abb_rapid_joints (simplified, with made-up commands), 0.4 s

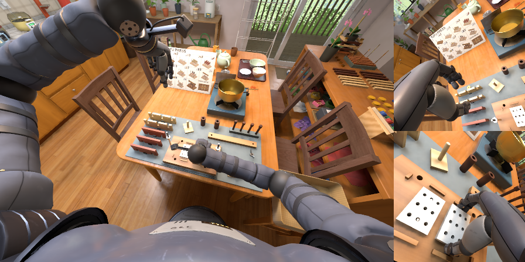R joints 35 12 -75 100 1 -94 84, 449 21 62, 0 0 -100, 98 -17 0, 73, tips 15 2 125, 24 89 125, 7 89 125, -10 43 56, -22 42 51. L joints 96 42 -70 115 69 -98 68, 516 140 448, 0 0 -100, -100 0 0, 33, tips 15 -23 124, 23 -71 125, 6 -71 125, -10 -40 67, -22 -39 59. Torso joints 748. Base. Camera 123 6 700, 59 5 -81, 8 -100 0
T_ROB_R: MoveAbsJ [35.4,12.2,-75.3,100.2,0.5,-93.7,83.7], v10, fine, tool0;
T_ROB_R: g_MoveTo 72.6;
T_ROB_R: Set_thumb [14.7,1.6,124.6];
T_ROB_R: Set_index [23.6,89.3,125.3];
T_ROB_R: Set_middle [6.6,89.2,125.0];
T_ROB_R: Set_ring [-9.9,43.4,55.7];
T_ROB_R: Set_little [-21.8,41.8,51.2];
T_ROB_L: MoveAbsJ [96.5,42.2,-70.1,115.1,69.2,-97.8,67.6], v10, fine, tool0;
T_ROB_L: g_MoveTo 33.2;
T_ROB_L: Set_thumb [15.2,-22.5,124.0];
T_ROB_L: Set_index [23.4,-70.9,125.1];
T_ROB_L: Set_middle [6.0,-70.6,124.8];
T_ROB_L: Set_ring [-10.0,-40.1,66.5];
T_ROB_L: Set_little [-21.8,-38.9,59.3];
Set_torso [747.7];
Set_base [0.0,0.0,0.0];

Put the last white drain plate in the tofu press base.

T_ROB_R: MoveAbsJ [34.8,12.3,-75.5,99.2,-0.1,-92.6,84.2], v30, fine, tool0;
T_ROB_R: g_MoveTo 57.9;
T_ROB_R: Set_thumb [15.3,24.0,123.7];
T_ROB_R: Set_index [23.0,78.5,125.5];
T_ROB_R: Set_middle [5.9,77.4,123.6];
T_ROB_R: Set_ring [-10.1,43.7,55.4];
T_ROB_R: Set_little [-21.2,41.3,51.6];
T_ROB_L: g_MoveTo 33.5;
T_ROB_L: Set_thumb [15.4,-22.3,124.0];
T_ROB_L: Set_index [23.4,-71.1,125.1];
T_ROB_L: Set_middle [6.0,-70.1,124.9];
T_ROB_L: Set_ring [-9.9,-40.2,65.8];
T_ROB_L: Set_little [-21.1,-38.9,59.8];
